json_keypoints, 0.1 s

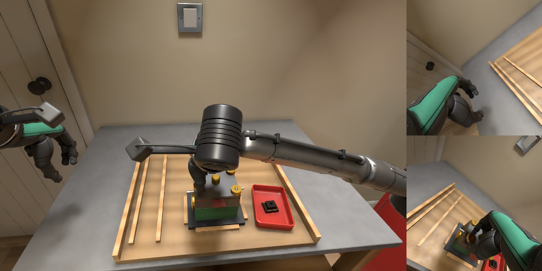R 447 -28 151, 0 0 -100, 100 1 0, 9, tips 15 30 124, 15 63 125, 7 45 63, -10 42 56, -22 42 51. L 482 257 186, 0 0 -100, -100 -1 0, 35, tips 15 -22 125, 24 -72 126, 7 -72 126, -10 -41 66, -21 -39 59. Base. Camera 152 -8 484, 82 -8 -57, -9 -100 1
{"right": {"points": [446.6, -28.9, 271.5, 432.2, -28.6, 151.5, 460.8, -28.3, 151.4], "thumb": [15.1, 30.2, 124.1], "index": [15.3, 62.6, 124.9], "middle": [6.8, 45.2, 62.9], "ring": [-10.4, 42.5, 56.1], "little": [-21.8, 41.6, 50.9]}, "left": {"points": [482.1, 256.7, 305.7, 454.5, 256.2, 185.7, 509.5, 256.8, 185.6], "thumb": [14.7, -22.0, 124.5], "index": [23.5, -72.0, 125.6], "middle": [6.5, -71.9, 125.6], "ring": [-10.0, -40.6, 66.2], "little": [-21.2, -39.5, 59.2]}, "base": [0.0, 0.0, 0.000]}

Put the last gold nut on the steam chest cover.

{"right": {"points": [445.8, -29.8, 266.1, 435.6, -29.4, 146.1, 455.6, -29.2, 146.1], "thumb": [16.1, 40.6, 121.2], "index": [16.9, 53.5, 122.6], "ring": [-10.6, 42.7, 55.8], "little": [-21.1, 40.7, 51.7]}, "left": {"points": [482.2, 256.7, 305.6, 454.5, 256.2, 185.7, 509.5, 256.9, 185.6], "thumb": [14.8, -22.4, 124.5], "index": [23.5, -71.9, 125.6], "middle": [6.6, -71.8, 125.6], "ring": [-10.0, -40.6, 66.4], "little": [-21.2, -39.5, 58.6]}, "base": [0.1, 0.2, 0.000]}
